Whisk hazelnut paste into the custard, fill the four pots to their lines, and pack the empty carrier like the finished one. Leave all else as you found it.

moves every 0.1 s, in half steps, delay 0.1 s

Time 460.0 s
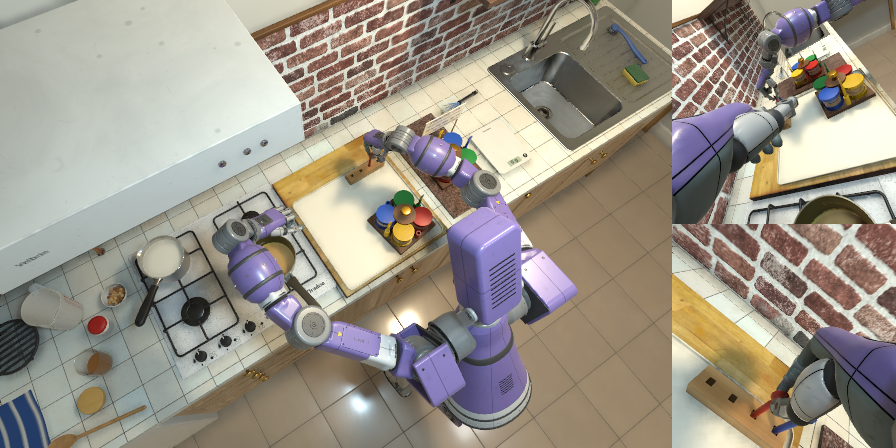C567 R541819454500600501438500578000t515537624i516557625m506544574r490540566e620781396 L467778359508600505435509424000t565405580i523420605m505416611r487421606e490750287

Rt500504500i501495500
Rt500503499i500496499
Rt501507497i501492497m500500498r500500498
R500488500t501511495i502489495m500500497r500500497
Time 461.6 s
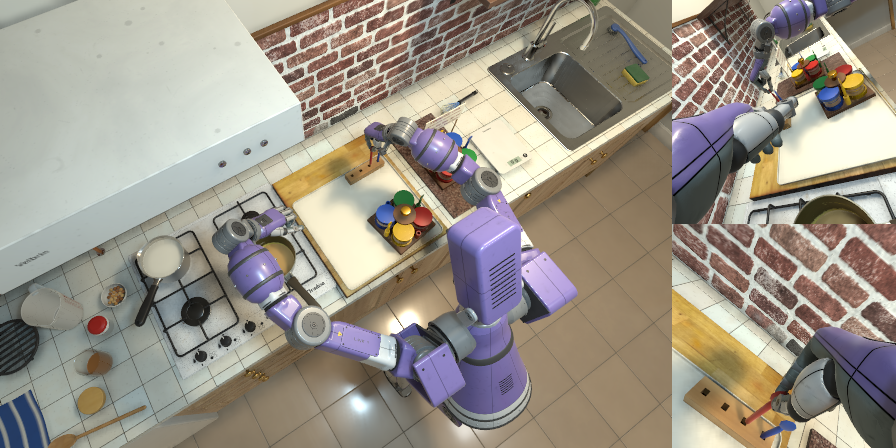C567 R541808454500600501438500578000t515540624i516554625m506544564r490542557e619775395 L467778359508600505435509424000t565405580i523420605m505416611r487421606e490750287

Rm500501499r500501499
hold
hold
hold
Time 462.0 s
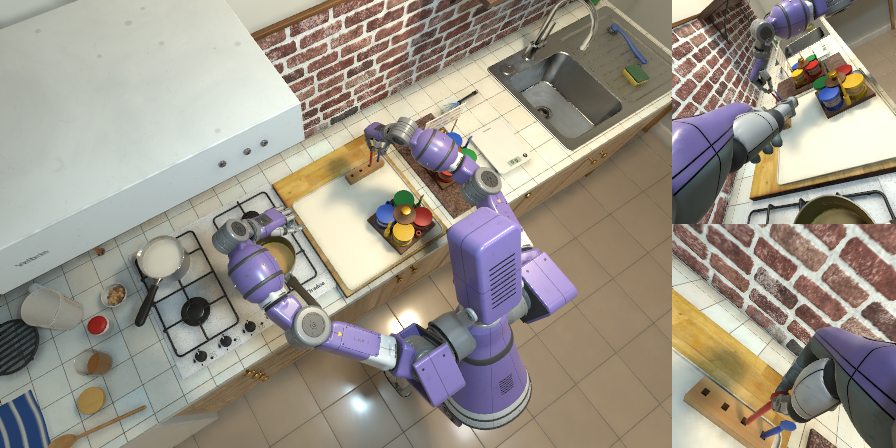C567 R541808454500600501438500578000t515540624i516554625m506545563r490543556e619775395 L467778359508600505435509424000t565405580i523420605m505416611r487421606e490750287

R511492480500492500500
R525482457500482500500
R537472436500472503500
R544468423500468503500e585502516
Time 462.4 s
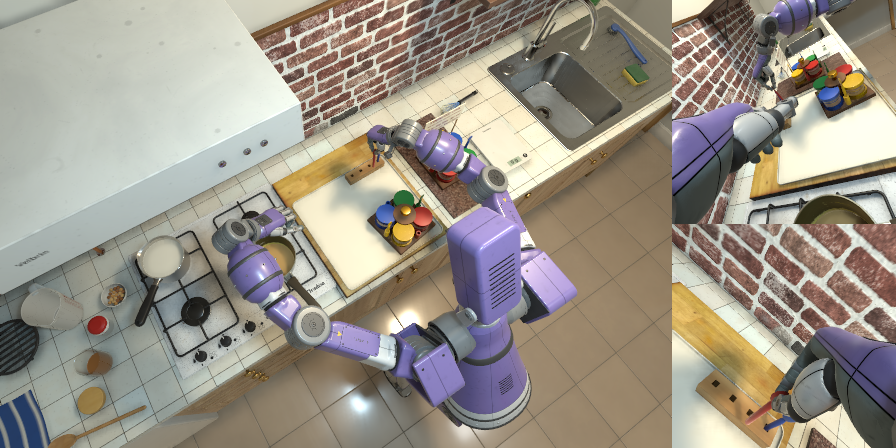C567 R545806448500600501431499573000t515540624i516554625m506545563r490543556e625776397 L467779359508600505435509424000t565405580i523420605m505416611r487421606e490750287

R548466416499464501500e585498510
R550464409499462501500e578494506
R548462410499462501500
R551460410499462501500
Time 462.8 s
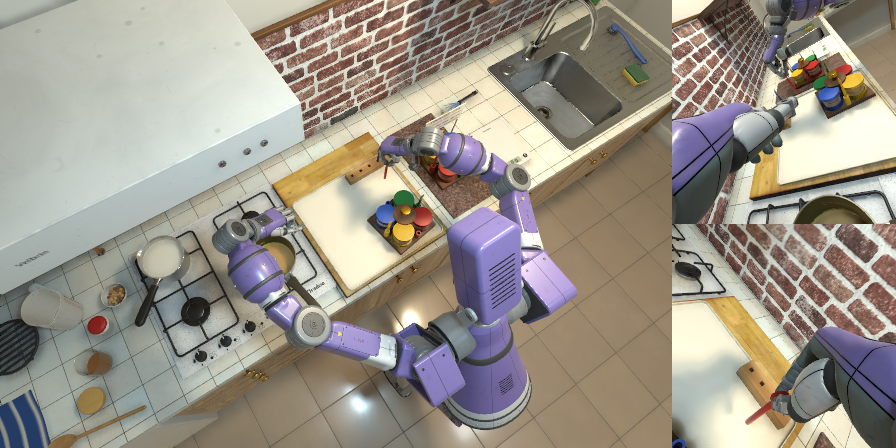C567 R554799430498600502415497553000t515540624i516554625m506545563r490543556e642777399 L467778359508600505435509424000t565405580i523420605m505416611r487421606e490750287

R551464410497462500500
R548464413496462501500
R548464413497462500500
R550464412499462501500
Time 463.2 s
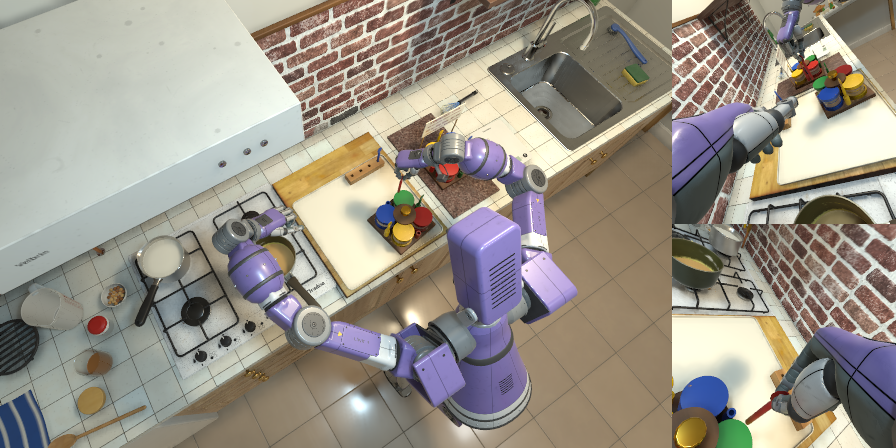C567 R564791412497600501404497528000t515540624i516554625m506545563r490543556e655776398 L467778359508600505435509424000t565405580i523420605m505416611r487421606e490750287

R548464410499462501500e539488491
R548464410499462501500e541488490
R550474409497462500500e538494490
R547496414497464500500
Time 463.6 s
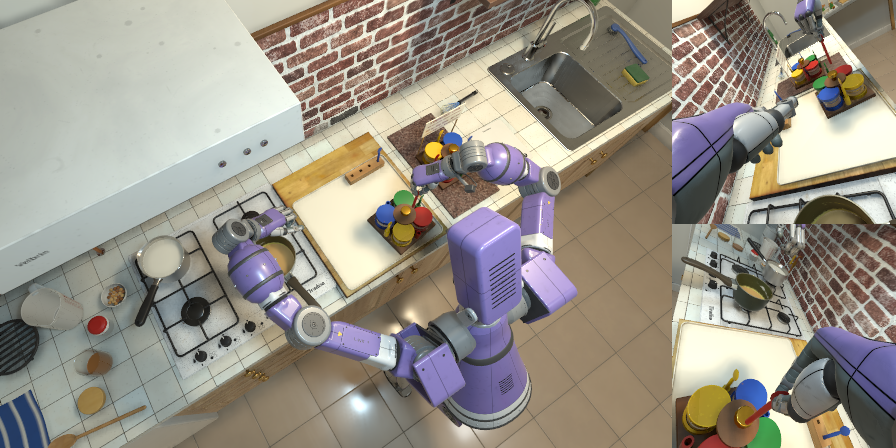C567 R575784394495600500400495502000t515540624i516554625m506545563r490543556e664775396 L467778359508600505435509424000t565405580i523420605m505416611r487421606e490750287

R537536436497472500500
R523566459499482501500
R512574479497490500500t503510497
R504558493
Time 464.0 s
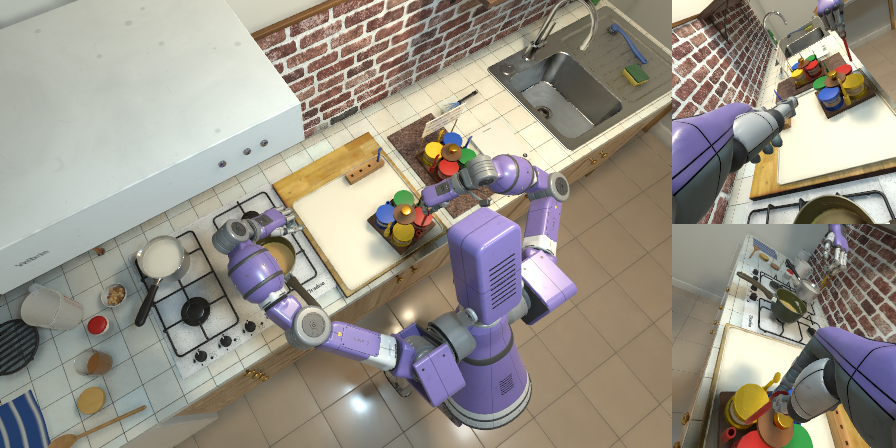C567 R581793382495600499401495485000t515540624i516554625m506545563r490543556e672779394 L467778359508600505435509424000t565405580i523420605m505416611r487421606e490750287

R500532500
R500512500
hold
hold
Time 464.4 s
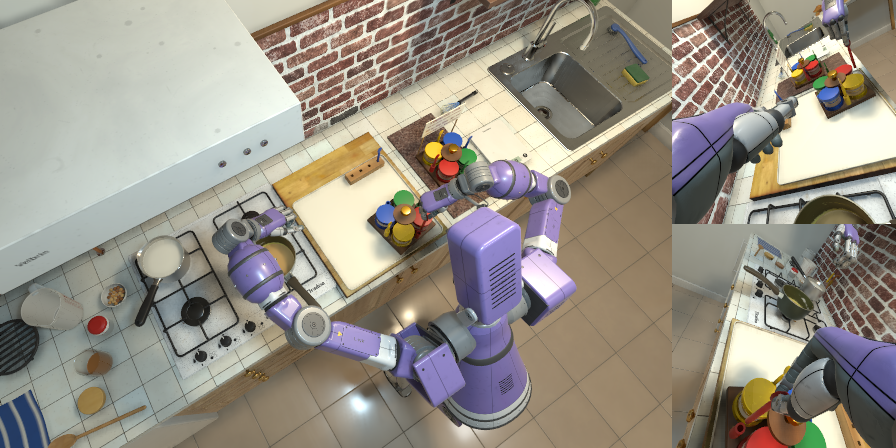C567 R582799381495600498401495484000t515540624i517554625m506545563r490543556e674782393 L467778359508600505435509424000t565405580i523420605m505416611r487421606e490750287

R499514501
R499528501
R499536501503500500500
R499532501
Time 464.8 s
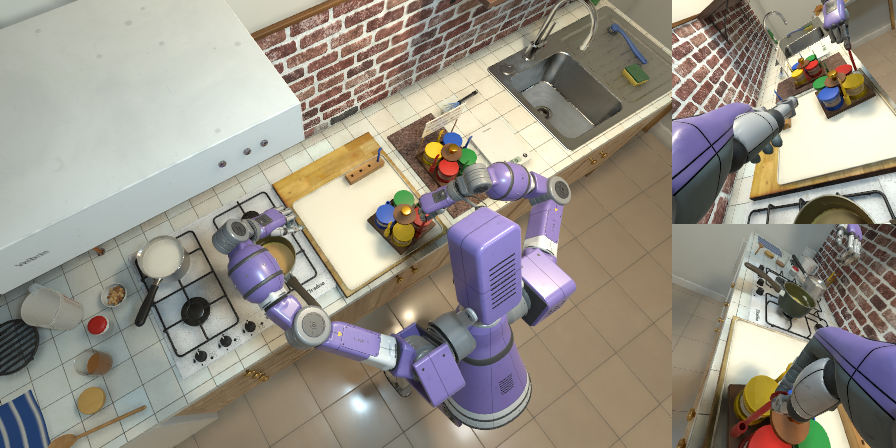C567 R581803381495600498401495484000t515540624i517554625m506545563r490543556e675784392 L467778359508600505435509424000t565405580i523420605m505416611r487421606e490750287

R500522500
hold
R500500500
hold
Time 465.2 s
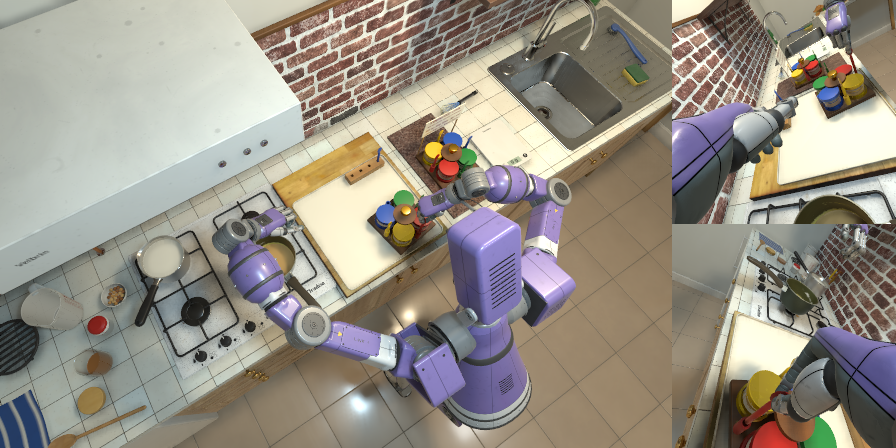C567 R581806381495600499401495484000t515540624i517554625m506545563r490543556e676786392 L467778359508600505435509424000t565405580i523420605m505416611r487421606e490750287

hold
R500502500
R500508500499502499500
R500510500
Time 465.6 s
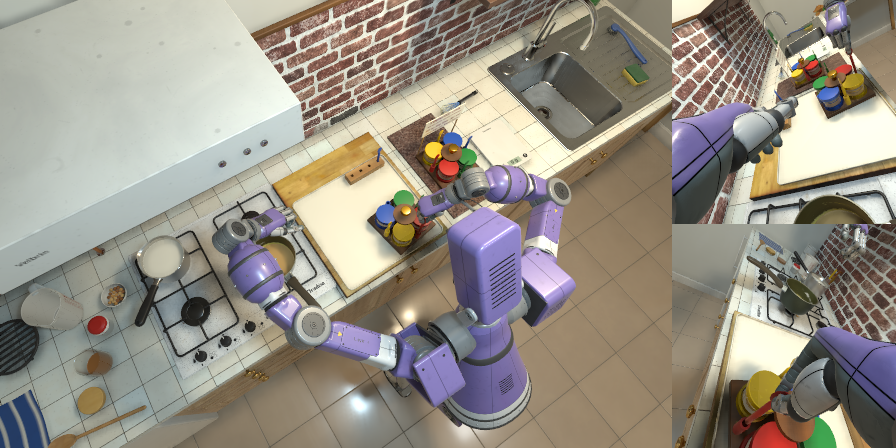C567 R581806381495600499401495484000t515540624i517554625m506545563r490543556e676786392 L467778359508600505435509424000t565405580i523420605m505416611r487421606e490750287

R500512500
R500512500
R500512500
R500510500e504496499
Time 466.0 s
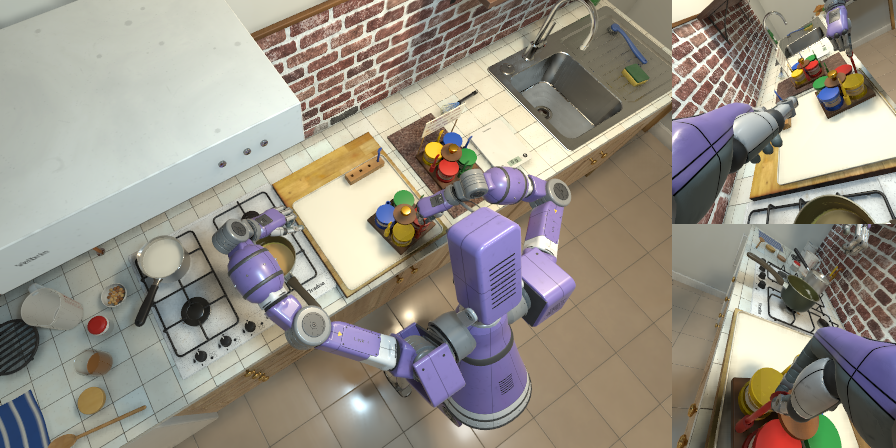C567 R581809381496600498401496485000t515540624i517554625m506545563r490543556e676786392 L467778359508600505435509424000t565405580i523420605m505416611r487421606e490750287

R500510500
R501510499
R500510500
R500512500
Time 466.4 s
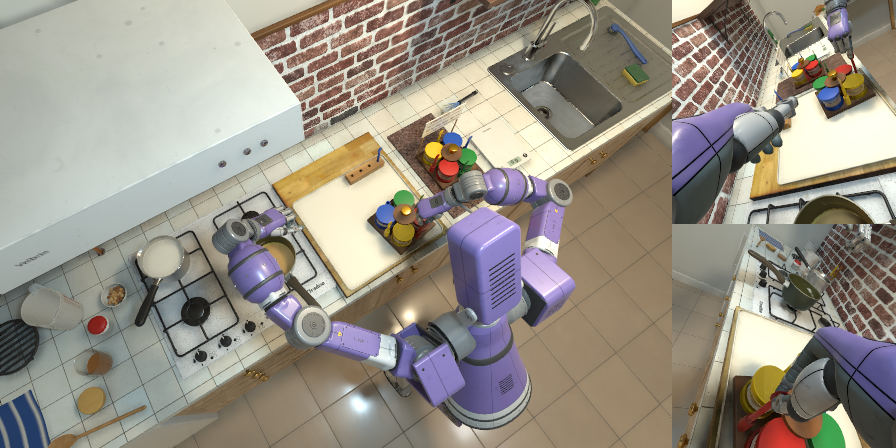C567 R581811381496600498401496485000t515540624i517554625m506545563r490543556e677786391 L467778359508600505435509424000t565405580i523420605m505416611r487421606e490750287

R500512500
R500510500
R500510500
R500512500
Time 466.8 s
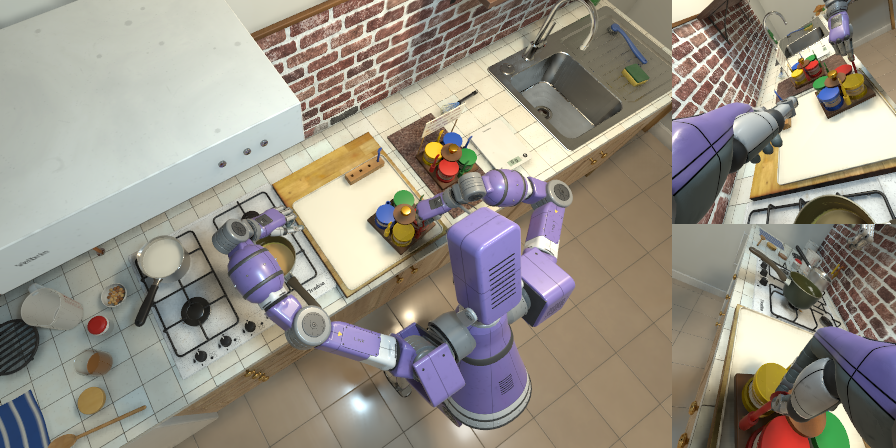C567 R581813381496600498401496485000t515540624i517554625m506545563r490543556e678787391 L467778359508600505435509424000t565405580i523420605m505416611r487421606e490750287

R500512500
R500510500
R500510500
R500510500
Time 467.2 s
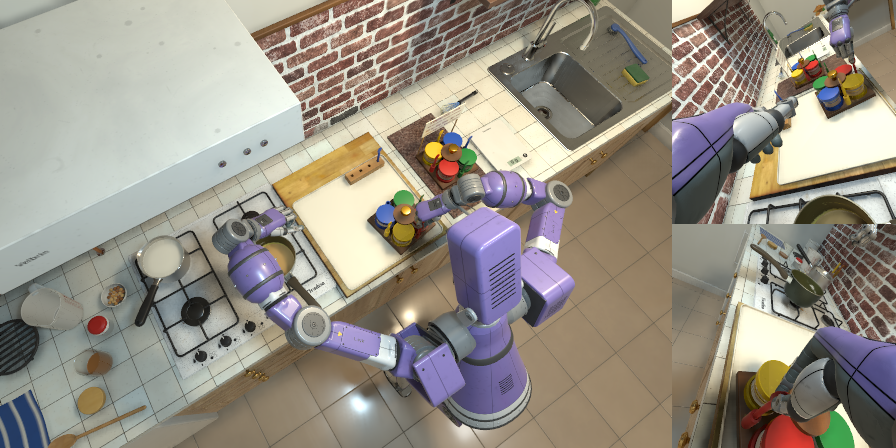C567 R581816381496600498401496485000t515540624i517554625m506545563r490543556e678788391 L467778359508600505435509424000t565405580i523420605m505416611r487421606e490750287

R500512500
R500500500
hold
hold
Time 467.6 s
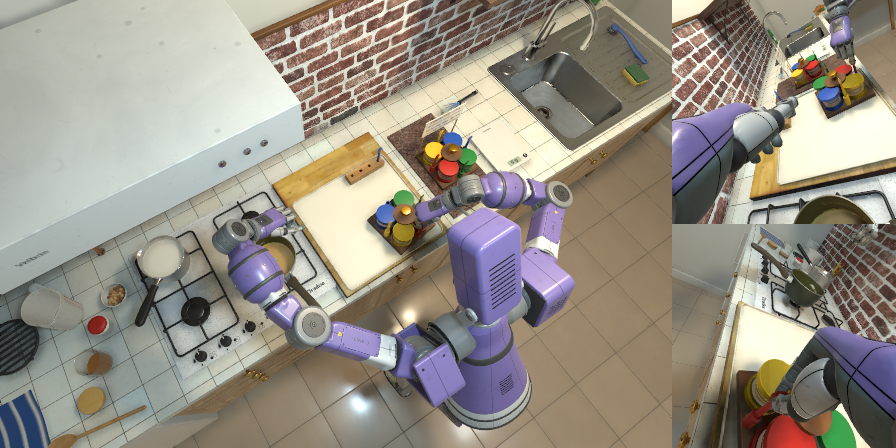C567 R581816381496600498401496485000t515540624i517554625m506545563r490543556e678789390 L467778359508600505435509424000t565405580i523420605m505416611r487421606e490750287

hold
hold
hold
Rt503511496i501490496
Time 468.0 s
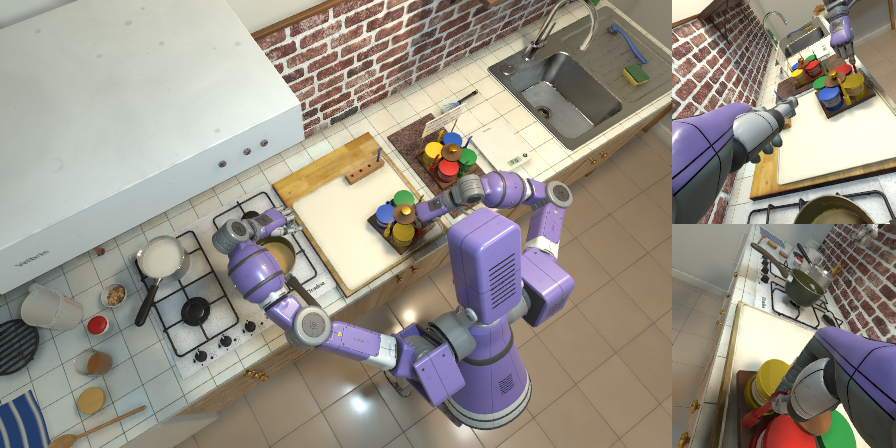C567 R581816381496600498401496485000t515539624i517554625m506545563r490543556e678789390 L467778359508600505435509424000t565405580i523420605m505416611r487421606e490750287

Rt502505498i501495498
Rt500499500i501500500
Ri500501500
Rt500498500i500502500
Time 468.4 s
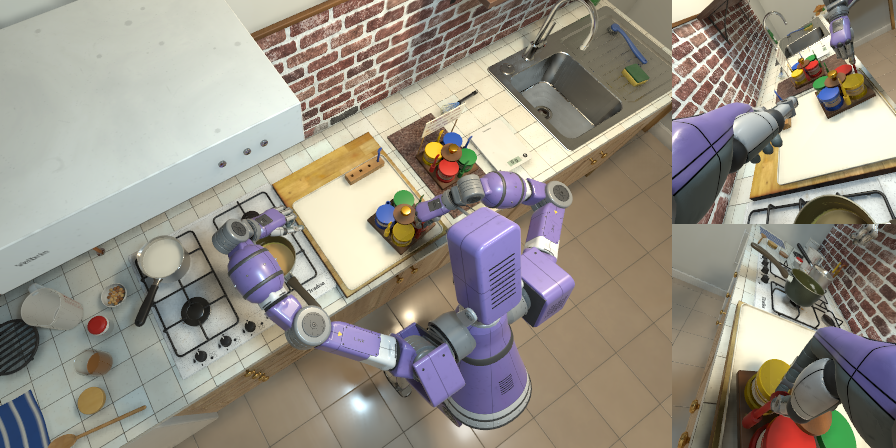C567 R581816381496600498401496485000t515538624i517555625m507545563r490543556e678789390 L467778359508600505435509424000t565405580i523420605m505416611r487421606e490750287

Rt500498500i499502500
Rt500497500i499503500
Rt500491500i499509500m500500502r500498504
Rt500491500i499509500m500499507r500497506
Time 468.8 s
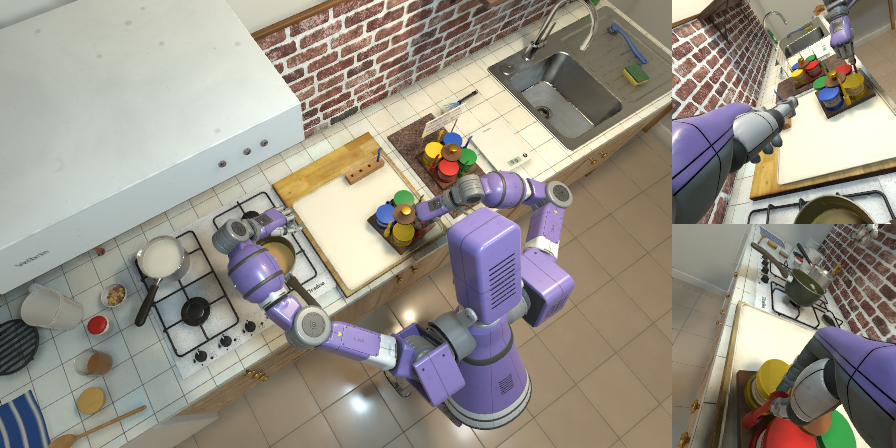C567 R581816381496600498401496485001t515536624i516558625m507545563r490543556e678789390 L467778359508600505435509424000t565405580i523420605m505416611r487421606e490750287

Rm500499505r500498508
Rm500499507
Rm500500505r500500504
Rm500500505
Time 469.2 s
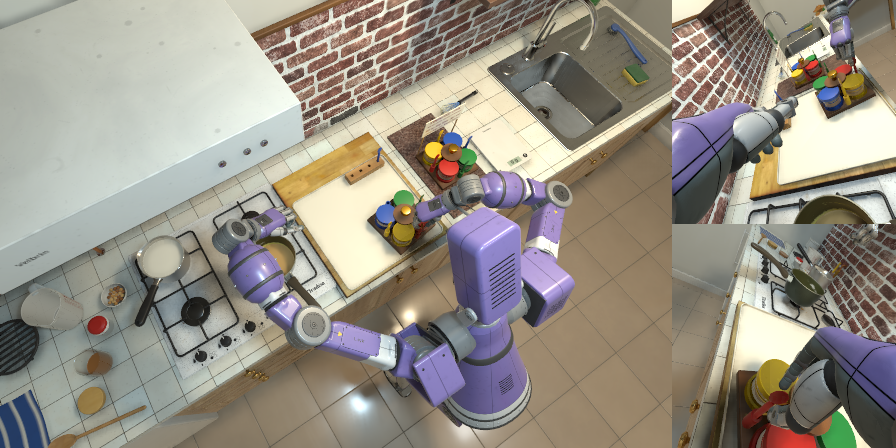C567 R581816381496600498401496485012t515528624i515566625m507544570r490540564e678789390 L467778359508600505435509424000t565405580i523420605m505416611r487421606e490750287

Rr500500502
hold
Rm500500501
hold
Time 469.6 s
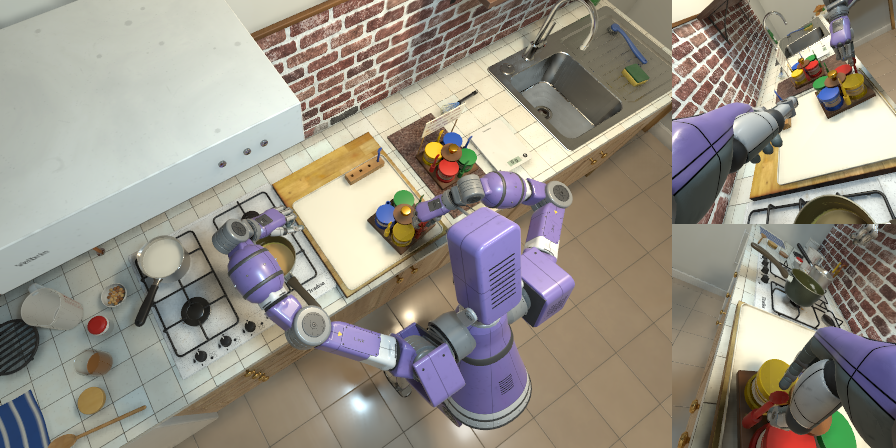C567 R581816381496600498401496485013t515527624i515566625m507544573r490540566e678789390 L467778359508600505435509424000t565405580i523420605m505416611r487421606e490750287

hold
hold
hold
hold
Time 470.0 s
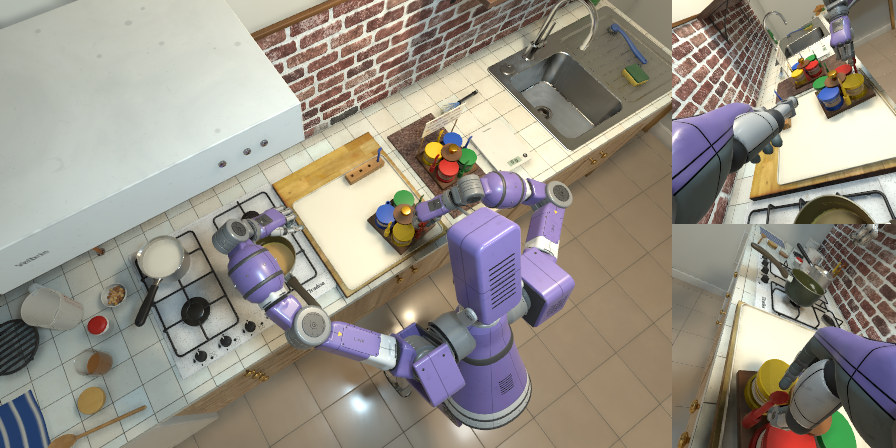C567 R581816381496600498401496485013t515527624i515566625m507544574r490540566e678789390 L467778359508600505435509424000t565405580i523420605m505416611r487421606e490750287

hold
hold
hold
hold
